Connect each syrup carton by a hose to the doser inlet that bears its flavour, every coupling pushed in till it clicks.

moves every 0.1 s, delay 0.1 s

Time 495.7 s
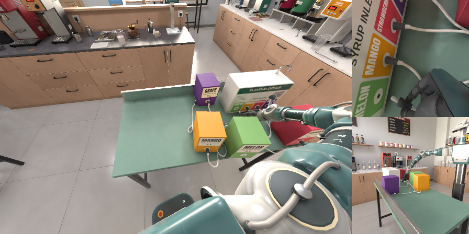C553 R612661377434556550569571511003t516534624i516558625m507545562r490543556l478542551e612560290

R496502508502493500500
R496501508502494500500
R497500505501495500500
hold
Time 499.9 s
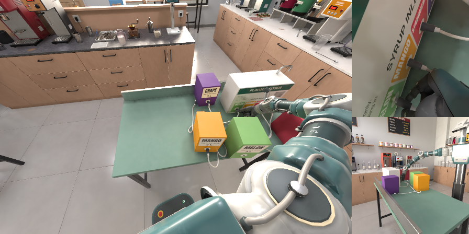C553 R611661386429559538568571517005t514533625i516561626m507545563r490543556l478542551e604564301

R500498492496498499500t499496499i499503499
Ri499504500
Rt500497500i499503500m500498503r500499504l501498502
R498498499t502500500m500499503r500499503l500499503
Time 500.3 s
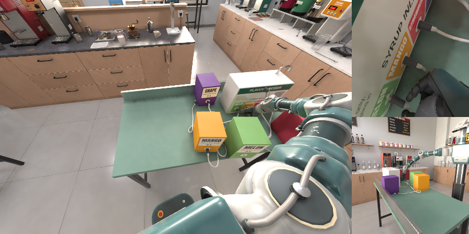C553 R612662384428562532569571516008t513530624i515563625m507545563r490543556l478542551e604563301

Ri500499500m499499507r500498507l501498506
Rm499501505r500499504l500499504
Rm500500504
Rm500500502r500500502l500500502
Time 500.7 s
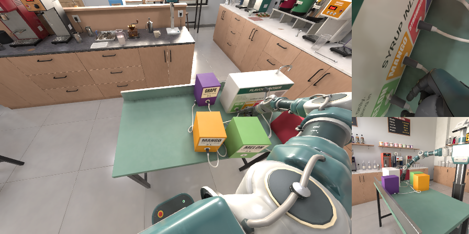C553 R611662384428562532569571516008t514530624i515563626m506544569r490541562l479540556e604564301

R498497498500499500500m500500502r500500502
R498496498499496499500m500500502r500500502
R498496498499495499500t500504501i500494500m500500504r500499503l501499502
hold
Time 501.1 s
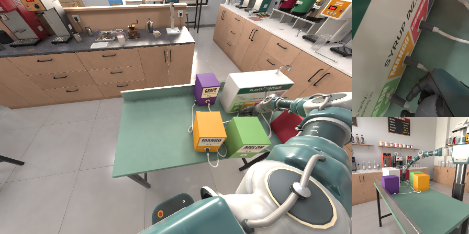C553 R611661384428563529569571517008t515530624i515563626m506544572r490541564l478540558e604564301

Rt501504500i501494500
Rt501506500i501493500
Rt500506500i500499500
Rt500503500i500499499
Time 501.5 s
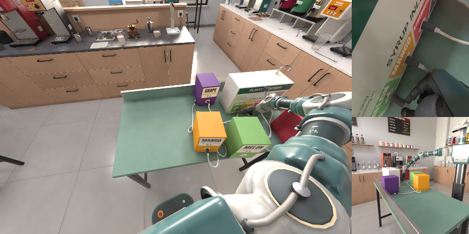C553 R611661384428563528568571518000t515535625i516557627m506544575r490540566l479539560e604564302

Rt501514495i503482494m500500498r500501499l500501499
Rt502525490i505472488m500500497r500500497l500500497
Rt502519493i504479492l501500497
Rt502522492i504477491m500500497r500500497l501500497
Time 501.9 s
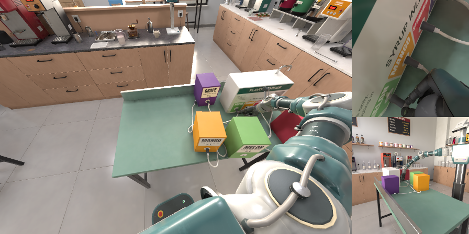C553 R611661384428563528568571518000t515536625i516554626m506544572r490540564l479539558e604564302

Rt502525490i505474488m500500497r500500497l501501497
Rt503528488i506470486m500500497r500500497
Rt503531486i506468484m500500497r500500497l500500498
R497497501t505539479i509460476m500500497r500500497l500500498
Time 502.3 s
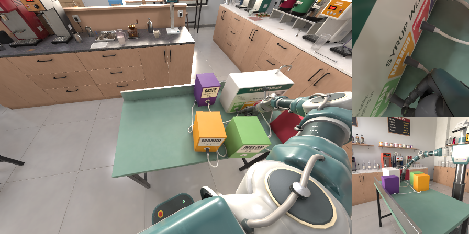C553 R611661384428563528568571518000t515537625i516554626m506544569r490540561l479540555e604564302

R495496506t505540479i509459475m500500497l500500498
R495495508t505540478m500500497r500501498l500501498
R495495508m500500497
hold
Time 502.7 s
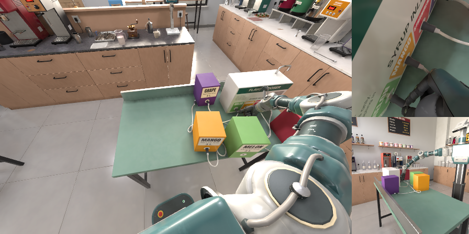C553 R611661385428563527568571518000t515538625i516555626m506544565r490540558l479540552e603564304

Ri509458474m500501498r499501499l500501499
hold
R495496508
R493495511r500501499
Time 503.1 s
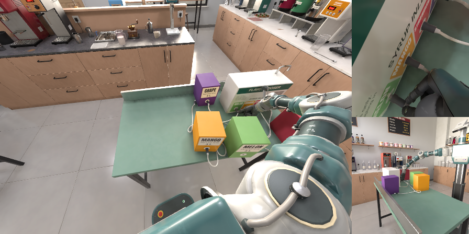C553 R611661385428564527569571517000t515538625i516555627m506545563r490541557l478541551e602564304

R493495513
hold
hold
R492496508
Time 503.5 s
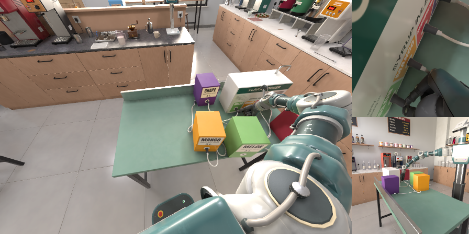C553 R611660387428564527569571517000t514539624i516556627m506545563r490542556l478541551e601565305

hold
hold
R497498500
R500499494
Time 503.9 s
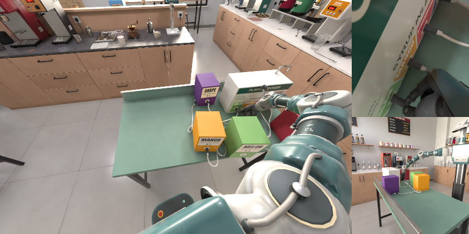C553 R611660386428564527569571517000t514539624i516556627m506545563r490542556l478541551e601565305

R501499493
hold
hold
Rt505537480i509457475r500501500
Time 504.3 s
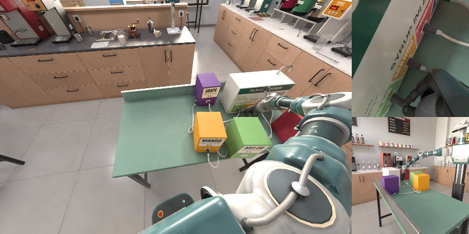C553 R612661384428563528568571518000t515539624i516556627m506545563r490542556l478541551e604564302

R498499497t503527487i506468484m500500502r500500501l500500501
Rt501505496i502492495m500499506r500499506l500499503
Rt500489500i499511499m500497509l501498507
Rt499487500i498512498m500499508r500499504l500499504
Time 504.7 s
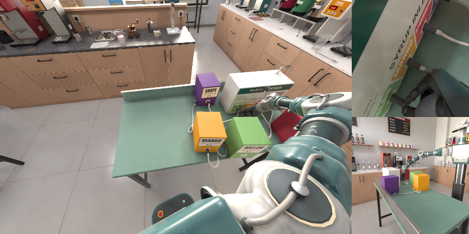C553 R612661384427563528568571518000t516538624i517556626m506544567r490541559l478541553e603564302

Rt498486501i498513499m500499504r500500502
Rt499493501i499506500m500500502r500500502l500500502
Rt500499500i500501500m500501502
R499498499r500500502
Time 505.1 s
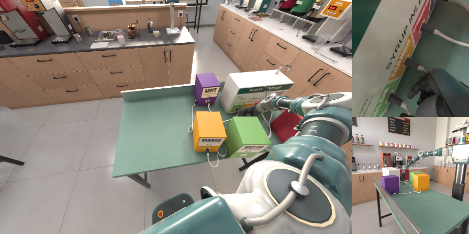C553 R612661384427563528568571518016t514525624i515569625m507543573r490541563l478540557e604564302

Rr500500503l501500501
Rr500500502l501500501
hold
Rr500499501
hold
R501496497
R504492495
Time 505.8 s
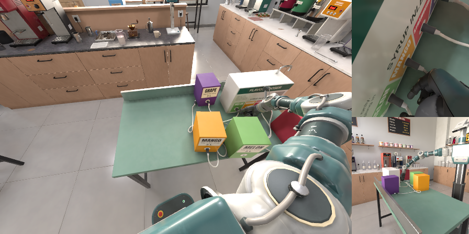C553 R612661384427563528568571518015t515526624i515568625m507544574r490540566l479539559e603564302

R504485494500502499500
R502479492500504497500
R494474491500506494500
R485472492500507492500
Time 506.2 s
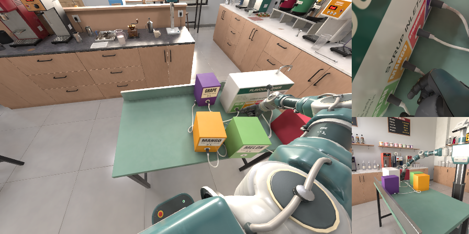C553 R614656383429564530570570516015t515526624i515568625m507544574r490540566l479539559e607561297

R480472493500508492500
R475471493499509491500e511496479
R469468494498511489500
R462467496499513487500
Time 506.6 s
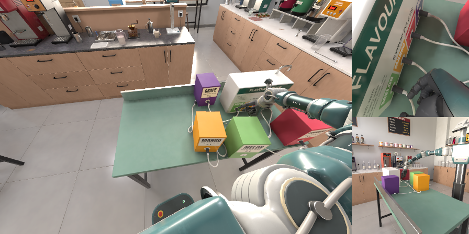C553 R607646381441572537579561507015t515526624i515568625m507544574r490540566l479539559e614558285

R455474500499513487500
R448483505500511489500
R442495511500509491500e481500537
R439503513501508493500
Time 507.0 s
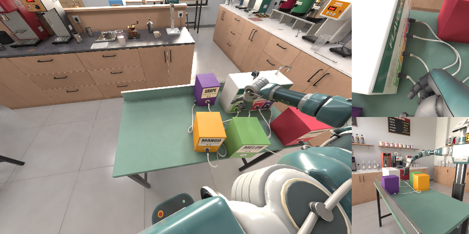C553 R590636381461581544588547492015t515526624i515568625m507544574r490540566l479539559e613558288

R438506514500507494500
R439505514500506494500
R439505513500506493500
R439506514501506493500
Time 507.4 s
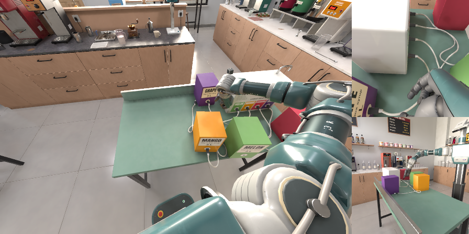C553 R566637387474584548591538483015t515526624i515568625m507544574r490540566l479539559e600557307

R440508515501506492500e447518542
R444512517501506490500e440521539
R451521520502506487500
R459527525504505485500
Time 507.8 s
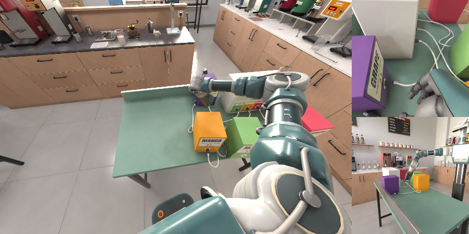C553 R542641394489586550593527475015t515526624i515568625m507544574r490540566l479539559e578563325

R468534523504504485500
R478533518504503487500
R489526510503502491500
R496516504
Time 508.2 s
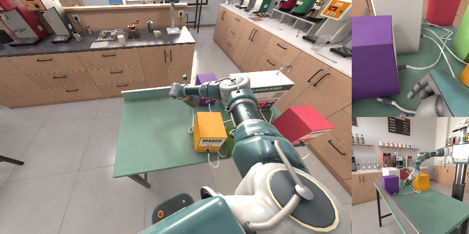C553 R529654404510583555595509470015t515526624i515568625m507544574r490540566l479539559e550574333

R500507501501500499500
hold
hold
hold
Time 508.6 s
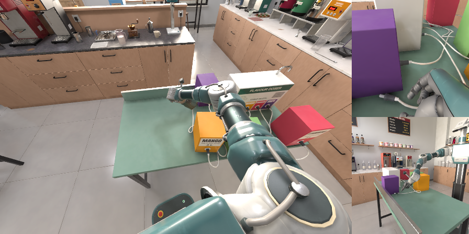C553 R528658405513582556595506469015t515526624i515568625m507544574r490540566l479539559e544578333

hold
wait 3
R506506503500500499500t500502500i500498500
R513512507t501504499i501497499r500500499
R517519509499501498500t501516496i502485496m500500497r500500498l500500498
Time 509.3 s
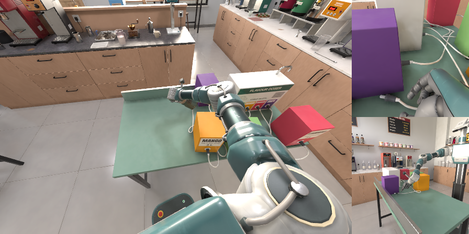C553 R530660407514582556595505469013t515527624i515567625m507544574r490540566l479539559e544579333

R516521509t500499500i500500501m499500500r500501500l500499500
R510522505t501511497i501490497m500500499r500501499l500500499
R504517501t500492502i499507502m500500502r500500501l500500501
R500511499t500495502i499504501l500500501
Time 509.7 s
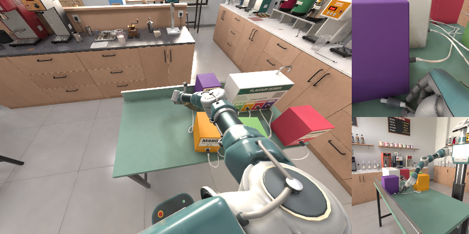C553 R536669410515582555595503468001t516535622i516559623m506544573r490540565l479539558e538586331

R500506498
hold
hold
Ri499503501
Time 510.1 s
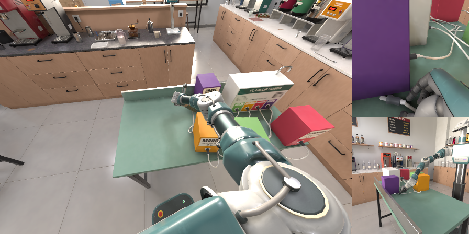C553 R536671411515582555595503469010t515528625i516563625m506544574r490540566l479539559e535589330

hold
Rt499502500i499501501
Rt500506499i500499500m500500499r500500499
R500501498t501511497i501493498m500500497r500500498l500501498
Rt501514496i501489497r500500497l501500497
R499500498i501490497m500500497r500500497
Rt500505499i500496499m500500497r500500497l501501498
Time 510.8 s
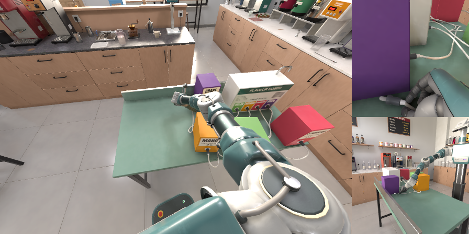C553 R536671411515582555595503469000t516537623i516558624m507544572r490540564l479539558e535589330

Rt500506498i501495498m500500497r500500497l500500498
Rt500507498i501494498m500500497r500500497l500500498
Ri501493498m500500497r500500497l500500498
Rm500500497r500500497l500501498
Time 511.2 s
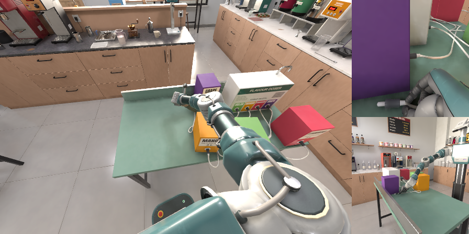C553 R536671411515582555595503469000t516538622i516557624m507544569r490540561l479539555e535589330

Rt501508498m500500497l500501498
Ri501493498m500500497r500501498l500501498
R497498495m500500497l500501498
R493497490500498500500i501492497m500501498
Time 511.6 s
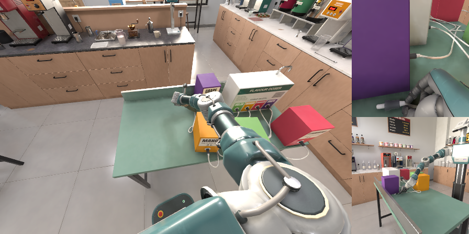C553 R536671411515582555595503469000t516539623i516557624m507544565r491540558l479541553e535588330

R488496486500496500500t500509497i501491497r499501499l500501499
R485496483501495501500t500506498i501494498m500501499
R483497480501495501500t500502500i500498500r499502499
R482498480500494501500m500500501r500501500l500500501
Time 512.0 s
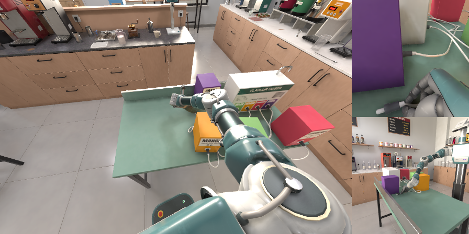C553 R531670406512582556596504473000t516539623i516557624m507545563r490541557l478542551e540586331

R484499482500494501500m500499502r500501501l501499501
R488498486500496500500t500504499i500497499m500500502
R492499491500498500500t500501499i500498499m500500502r500499502l501500501
R496499496500499500500t500495500i500503500m499499505r500500503l500500503
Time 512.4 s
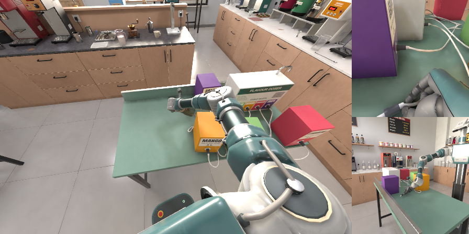C553 R525670399507582557598505480000t515538624i516558625m507545564r490542557l479541552e544583331

Rt500490501i499508501m500497506r500499504l500499503
R500499498t500489501i499509501m499499507r500498504l501498506
Rm500500505r500497504l501498505
Rr500498503l500499504
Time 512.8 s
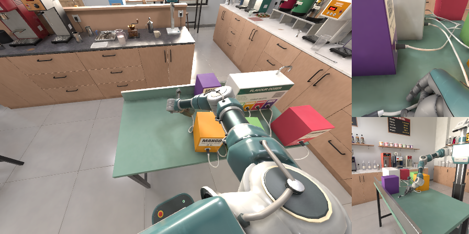C553 R524670399507582557598505481008t515530624i515564626m507542571r490541561l479540556e544583331

Rt500499500m500501502r500500502
hold
R500497501m500500501r500501501
R500494504i500499500r500501501
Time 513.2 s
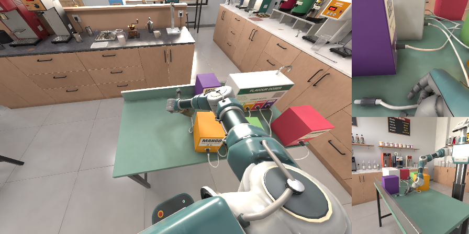C553 R524670399507582557598505481014t515526624i515567626m506544574r490539565l478539560e544583331

R500493507
R501495509
R501497507
hold
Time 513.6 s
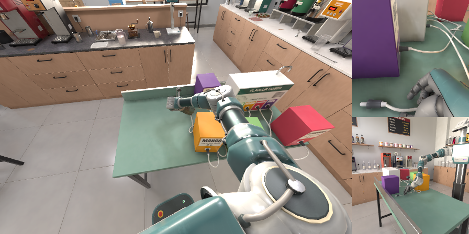C553 R525668402507582557598505481014t515526624i515567626m506543574r490540566l478539560e543583332

hold
hold
R501499504501495500500t500501500i500499500
R501498511502489500500t500502500
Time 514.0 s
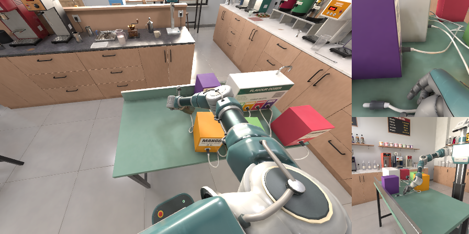C553 R525668403507582557598505482014t515526624i515567626m506543574r490540566l478539560e543583332

R502497516502484500500
R501497519503483500500t500501500
R501500520502488500500
R499504518501494500500
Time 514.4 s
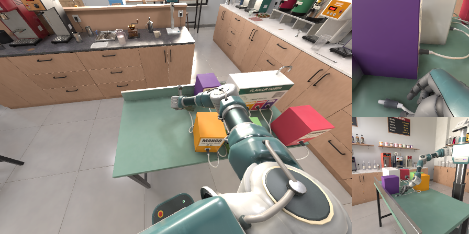C553 R525668410494580560600505503011t515528624i515566626m506543574r490540566l478539560e547581332

R497507515
R498507511
R499506505
R500504500
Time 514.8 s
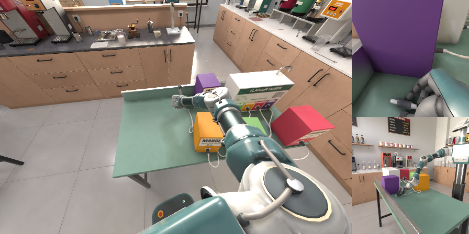C553 R524671417493580560600505506011t515528624i515566626m506543574r490540566l478539560e542584331

hold
R500503498
hold
R499503498i499501500
Rt500502500i499499500
Rt500504499i500496499m500500499
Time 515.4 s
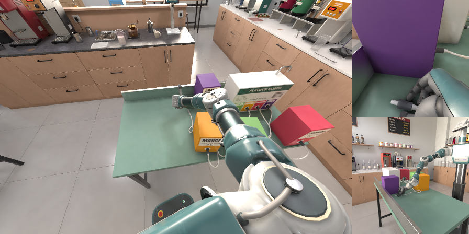C553 R525671418493580560600505506011t515528624i516564625m506543574r490540566l478539560e540586331

Rt501510498i501491498m500500497r500500498l501500498
Rt501511497i502488497r500500497
Rt501512496i502488496m500500497r500500497l501501497
Rt501511496m500500497r500500497
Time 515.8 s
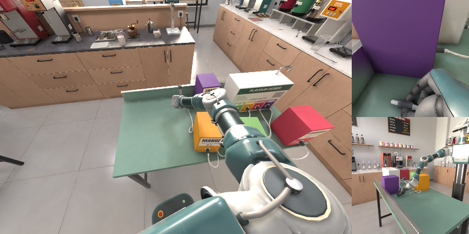C553 R525671418493580560600505506003t516534623i516560624m506543572r490540564l479539558e540586331

Rt501512496i501488496m500500497r500500497l501500497
Rm500500497r500500497l500500498
Rm500500497r500500497l500500498
Rm500500497r500501497l500500498
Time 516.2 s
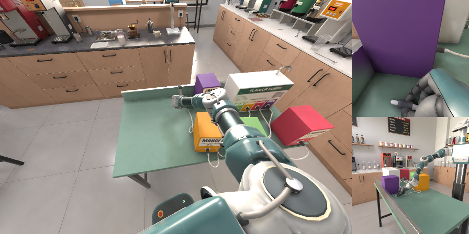C553 R524671418493580560600505506002t516534623i516559624m507544569r490540561l479540555e540586331

hold
Rm500500497r500501498l500501498
R499499496t502519493i503481492m500501498
R500494494t502523491i504478490m500501498r499501499
R501488490500501500500t503524490i505477490r499501499l500501499
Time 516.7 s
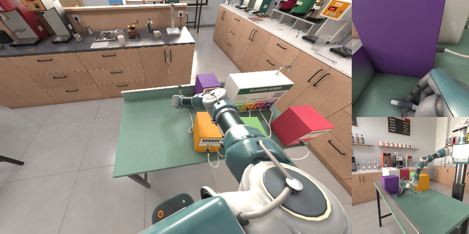C553 R524671417492580560600505506002t515534623i516558624m507544564r490541557l479541552e540586331

R502481485500503500500t502517494i503484494m500501498
R501479477500506500500t501509497i502491497r500501499l500501499
R501479468500511500500r500501499
R501480462500515500500t501511497i502489496
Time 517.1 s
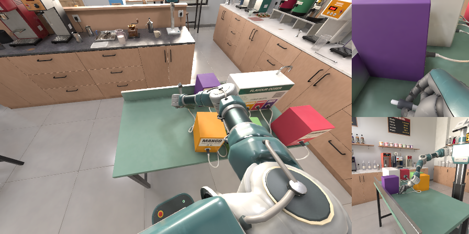C553 R525665411495580560600505502003t516534623i516559624m507545562r490542556l478542551e547580332

R501481460499518500500t501514496i501487495
R504485461498519499500t502517494i502484494
R509488464498521499500t502520493i503482493
R518492470498522500500t502522491i504479491m500500501
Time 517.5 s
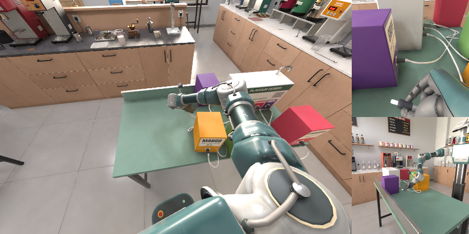C553 R527658396509580559597505478003t515534624i516558624m507545562r490543556l478542551e552576332

R527496477497522501500t503525490i504477489
R535499482497522501500
R541499487498522501500t502517494i503484494r500501500
R546499490500521502500t500510497i501491497m500500499
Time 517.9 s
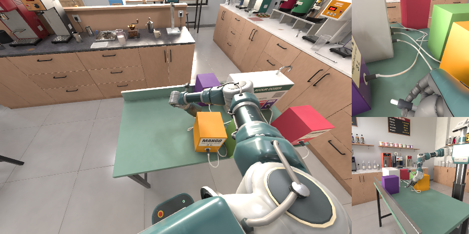C553 R538656386525582551586505449002t516534624i516558624m507545563r490543556l478542551e557576331

R550498493501519503500
R553498494502517503500t500510497e527494492
R553498495502516503500t500513496i502488496
R553497495503511504500t500516494i503486494m500500501
